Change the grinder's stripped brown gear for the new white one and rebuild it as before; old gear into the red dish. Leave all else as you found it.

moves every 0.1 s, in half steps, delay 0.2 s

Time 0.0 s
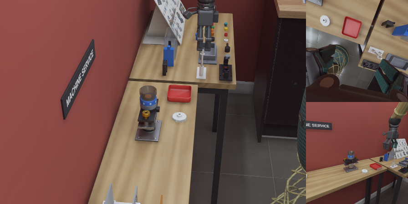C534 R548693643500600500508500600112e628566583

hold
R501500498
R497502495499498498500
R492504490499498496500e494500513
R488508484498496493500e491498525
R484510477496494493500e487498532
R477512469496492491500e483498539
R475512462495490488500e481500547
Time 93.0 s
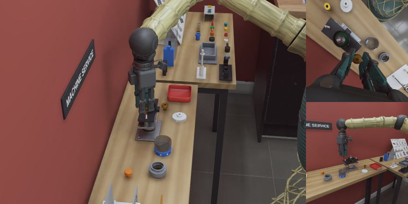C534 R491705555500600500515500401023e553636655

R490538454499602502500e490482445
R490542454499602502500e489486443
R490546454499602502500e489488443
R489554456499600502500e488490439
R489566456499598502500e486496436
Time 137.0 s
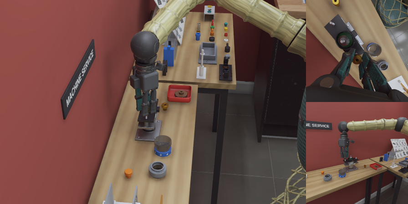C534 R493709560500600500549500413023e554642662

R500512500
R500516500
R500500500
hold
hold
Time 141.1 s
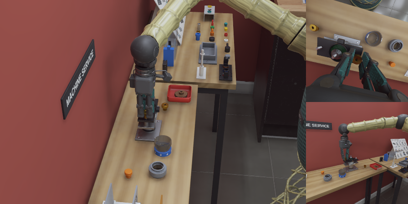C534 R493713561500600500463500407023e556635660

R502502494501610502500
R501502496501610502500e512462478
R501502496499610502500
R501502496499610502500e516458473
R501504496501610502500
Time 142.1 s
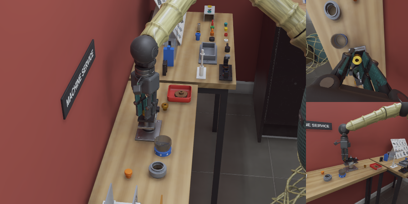C534 R493713560500600500434500575023e564612646

R501504498501618502500
R502504499501620502500e528448437
R502502501504620501500
R502502501502620501500e529452425
R502502501502622501500e530456421
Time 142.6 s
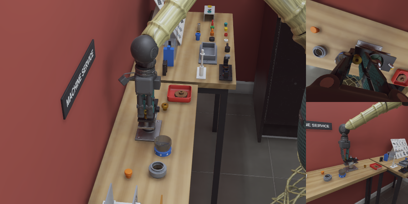C534 R493713560500600499536501593023e572599632

R502502501504622501500
R502502501504622501500e534462408
R501502502504622501500
R499502502502598501500e526478422
R499502502504550501500
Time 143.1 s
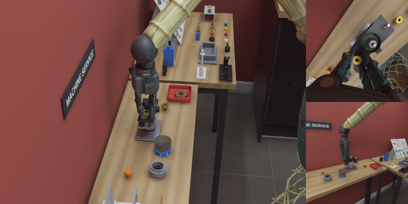C534 R493713560500600499600500507023e580588610

R499502502502492501510
R501502502502432501500e482514549
R501502502501394498500
R500500500501382498500e466534586
R499500498501380498500
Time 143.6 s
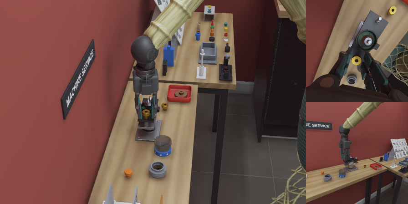C534 R493713560500600500596500529033e578590614

R499498496499380498500e466544580
R501498498499380498500
R500500500498380499500e470550571
R501500498501380498500
R501500498501384498500e471552559
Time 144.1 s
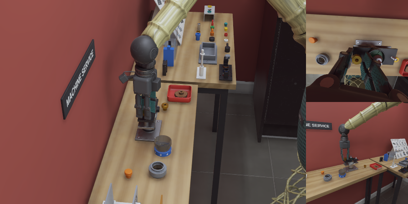C534 R493713560500600500515500599033e570601635

R501500496499386498500
R501500498499386498500e474552549
R501500498501386498500
R501500498501388498500e480548536
R501500498499390498500
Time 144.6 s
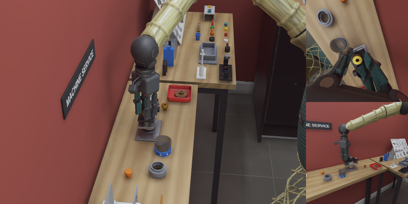C534 R493713560500600500420500560033e563615648

R500500500499392498500e481546530
R500500500500392500500
R501500498500390500500e483544524
R501500498501390498500
R500500500499392498500e485542519
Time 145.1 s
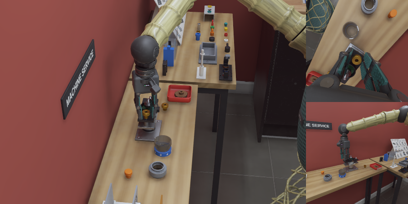C534 R493712560499600500407500463033e559627656

R501500498499392498500
R501500498501392498500e487540517
R501498498500394500500
R500500500500404500500e491532512
R502500499501442498500
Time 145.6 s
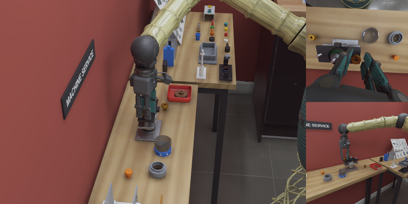C534 R493712560500600500481500402033e555637661

R501500498501490498486
R501500498500546500500
R500500500499586502500e508474492
R501500496499604502500
R501500496499608502500e512466487
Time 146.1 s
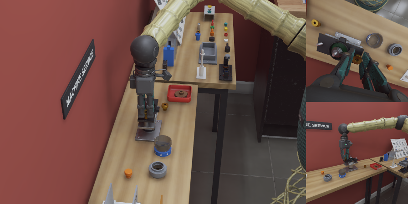C534 R493712561500600500474500403024e555636660

R501500496499610502495
R501500496499612502500e514462481
R501500496501612502500
R501500496501610502500e515458477
R501500496499610502500
